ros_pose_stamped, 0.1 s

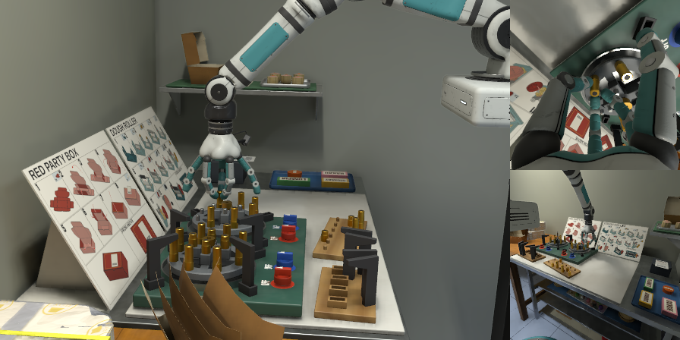R 709 29 116, 0 0 -100, -3 100 0, 20, tips 0 -19 146, 90 -29 145, 10 15 147, -10 14 146, -89 -29 145. Base. Camera 497 1464 525, 9 -97 -24, -100 -9 2
pose: {position: {x: 0.7090, y: 0.0291, z: 0.1164}, orientation: {x: -0.015, y: 1.000, z: -0.001, w: 0.000}}
gripper: {position: 0.0203}
thumb: {thumb_x: 0.0000, thumb_y: -0.0190, thumb_z: 0.1465}
index: {index_x: 0.0895, index_y: -0.0294, index_z: 0.1447}
middle: {middle_x: 0.0104, middle_y: 0.0148, middle_z: 0.1467}
ring: {ring_x: -0.0102, ring_y: 0.0142, ring_z: 0.1464}
little: {little_x: -0.0892, little_y: -0.0291, little_z: 0.1448}
base: {forward: 0.0000, left: 0.0000, turn_left: 0.000}

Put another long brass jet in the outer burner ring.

pose: {position: {x: 0.7087, y: 0.0291, z: 0.1277}, orientation: {x: -0.015, y: 1.000, z: -0.001, w: 0.000}}
gripper: {position: 0.0216}
thumb: {thumb_x: 0.0000, thumb_y: -0.0187, thumb_z: 0.1462}
index: {index_x: 0.1037, index_y: -0.0340, index_z: 0.1367}
middle: {middle_x: 0.0111, middle_y: 0.0154, middle_z: 0.1468}
ring: {ring_x: -0.0106, ring_y: 0.0150, ring_z: 0.1464}
little: {little_x: -0.1019, little_y: -0.0332, little_z: 0.1373}
base: {forward: 0.0000, left: 0.0001, turn_left: 0.000}
